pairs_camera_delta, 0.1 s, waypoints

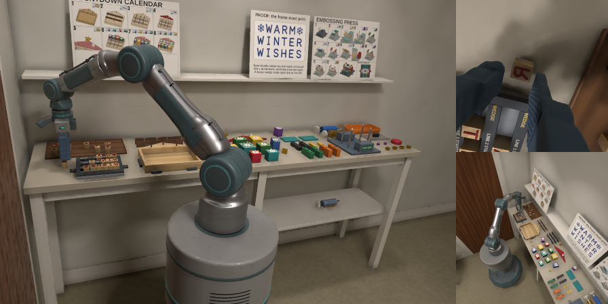R -609 8 1306, -9 92 39, -36 -39 85, 31. Base. Camera 609, 9 -92 -38

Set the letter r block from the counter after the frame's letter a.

position x=-1 y=+6 z=+2 rotation rx=+0.0 ry=-0.3 rz=-0.1 | base forward=+0 left=+1 turn_left=+0.0
